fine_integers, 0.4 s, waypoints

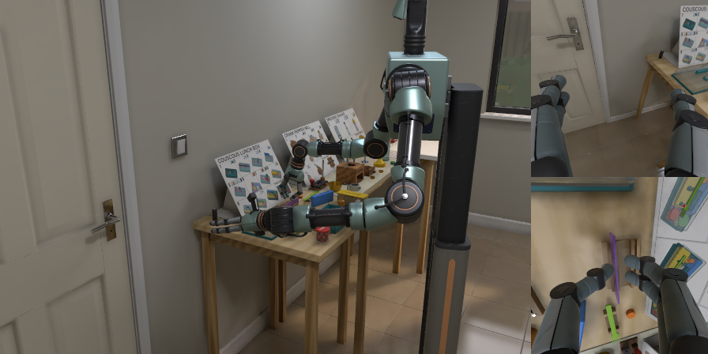R 516 -395 918, 24 -9 -97, 91 -33 25, 12, tips 0 -15 145, 12 14 146, -12 14 147. L 561 312 1082, 75 -58 -32, -62 -78 -4, 126, tips 0 75 145, 12 -74 147, -12 -74 147. Base. Camera 161 1643 1661, 21 -93 -30, -98 -22 -1
51593,-39509,91800,23936,16786,2102,1233,0,-1529,14509,1151,1407,14638,-1152,1420,14652,56051,31231,108170,21632,-7837,15725,12610,0,7514,14544,1152,-7406,14654,-1151,-7406,14654,0,0,0

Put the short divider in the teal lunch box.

51883,-39567,89664,25072,17581,755,1249,0,-1498,14509,1152,1460,14640,-1152,1453,14649,56033,31232,108183,21629,-7851,15731,12610,0,7516,14543,1152,-7410,14652,-1151,-7410,14652,-2,11,2
